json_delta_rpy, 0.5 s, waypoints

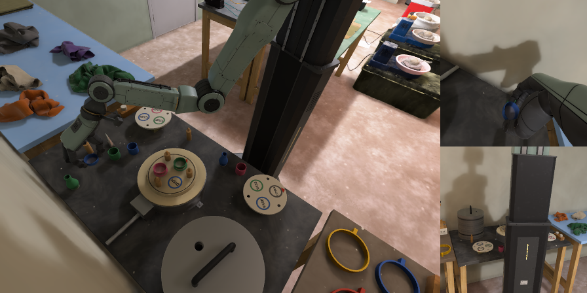R 686 -146 140, 1 -1 -100, 99 13 1, 39, tips 20 25 149, 31 84 150, 9 84 150, -14 52 67. Base. Camera 622 469 816, -41 -48 -78, -82 57 8

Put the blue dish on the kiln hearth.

{"arm": {"position": {"x": -87.3, "y": 110.5, "z": 25.6}, "rotation": {"roll": 0.4, "pitch": 0.4, "yaw": 33.0}, "grip": 0.22, "thumb": {"thumb_x": 0.7, "thumb_y": 8.3, "thumb_z": -0.9}, "index": {"index_x": -0.6, "index_y": -4.5, "index_z": -0.8}, "middle": {"middle_x": -0.1, "middle_y": -4.3, "middle_z": -1.1}, "ring": {"ring_x": 0.0, "ring_y": 0.1, "ring_z": 0.0}}, "base": {"forward": -0.2, "left": 0.0, "turn_left": 0.0}}
